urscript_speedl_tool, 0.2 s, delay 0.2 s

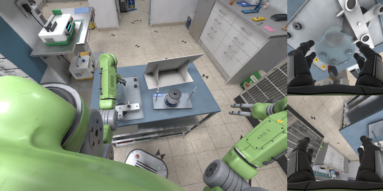R 509 488 205, 31 90 31, -89 15 44, 126, tips 18 -74 147, 18 74 147, -18 74 147, -18 -74 147. L -189 642 465, -1 100 -1, -48 -1 -88, 109, tips 18 63 147, 18 -62 147, -18 -63 147, -18 63 147. Base. Head 24 57. Camera 769, 0 84 54, 100 0 0

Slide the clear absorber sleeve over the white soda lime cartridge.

speedl(in_tool([0.000, 0.000, 0.000, 0.00, 0.00, 0.00]), a=5) # right
rq_move(0) # right
set_thumb([0.000, 0.000, 0.000]) # right
set_index([0.000, 0.000, 0.000]) # right
set_middle([0.000, 0.000, 0.000]) # right
set_ring([0.000, 0.000, 0.000]) # right
speedl(in_tool([0.000, 0.000, 0.000, 0.00, 0.00, 0.00]), a=5) # left
rq_move(61) # left
set_thumb([0.001, -0.049, 0.000]) # left
set_index([0.000, 0.039, 0.000]) # left
set_middle([0.000, 0.037, 0.000]) # left
set_ring([0.000, -0.042, 0.000]) # left
set_base([0.000, 0.000, 0.00])
set_head([0.00, 0.00])
